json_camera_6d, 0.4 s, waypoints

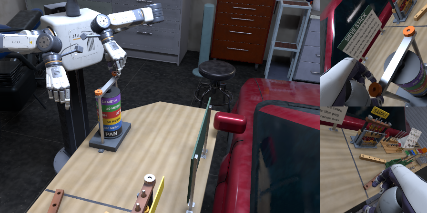R -354 -15 1181, -3 85 53, 41 50 -77, 27, tips 15 18 124, 15 76 125, 6 44 74, -10 40 66, -22 39 60. L -201 -149 1408, -1 85 53, -69 -39 61, 18, tips 15 -23 124, 16 -68 125, 7 -45 63, -10 -43 56, -22 -42 51. Base. Camera 917, 3 -85 -53
{"right": {"position": [-0.354, -0.015, 1.181], "rotation": [0.914, -0.190, 0.359, 0.405, 0.496, -0.768], "gripper": 0.027, "thumb": [0.015, 0.018, 0.124], "index": [0.015, 0.076, 0.125], "middle": [0.006, 0.044, 0.074], "ring": [-0.010, 0.040, 0.066], "little": [-0.022, 0.039, 0.060]}, "left": {"position": [-0.201, -0.149, 1.408], "rotation": [-0.719, 0.363, -0.592, -0.695, -0.388, 0.605], "gripper": 0.018, "thumb": [0.015, -0.023, 0.124], "index": [0.016, -0.068, 0.125], "middle": [0.007, -0.045, 0.063], "ring": [-0.010, -0.043, 0.056], "little": [-0.022, -0.042, 0.051]}, "base": [0.000, 0.000, 0.000]}

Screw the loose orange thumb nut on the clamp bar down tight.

{"right": {"position": [-0.354, -0.015, 1.181], "rotation": [0.914, -0.190, 0.359, 0.405, 0.495, -0.768], "gripper": 0.027, "thumb": [0.015, 0.018, 0.124], "index": [0.016, 0.075, 0.125], "middle": [0.006, 0.044, 0.074], "ring": [-0.010, 0.040, 0.066], "little": [-0.021, 0.039, 0.060]}, "left": {"position": [-0.201, -0.149, 1.407], "rotation": [-0.719, 0.363, -0.593, -0.695, -0.388, 0.605], "gripper": 0.033, "thumb": [0.015, -0.014, 0.124], "index": [0.015, -0.079, 0.126], "middle": [0.006, -0.044, 0.073], "ring": [-0.010, -0.041, 0.062], "little": [-0.021, -0.039, 0.057]}, "base": [0.000, 0.000, 0.000]}
